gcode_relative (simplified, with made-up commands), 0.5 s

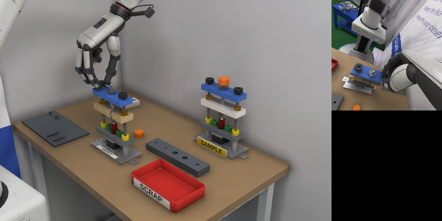R 559 151 218, 0 0 -100, -95 32 0, 14, tips 22 51 176, 34 85 178, 8 86 177, -14 57 89, -30 56 80. Base. Camera -166 -754 651, 67 61 -42, 66 -75 -1

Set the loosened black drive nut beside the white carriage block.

G91 G1 X-0.6 Y3.0 Z-0.1 A0.3 B0.1 C48.3 S0.0
M100 (thumb) -0.9 0.8 0.2
M100 (index) -0.7 -0.5 -0.4
M100 (middle) 0.2 -1.6 0.1
M100 (ring) -0.7 1.6 -6.3
M100 (little) -0.7 1.4 -3.9
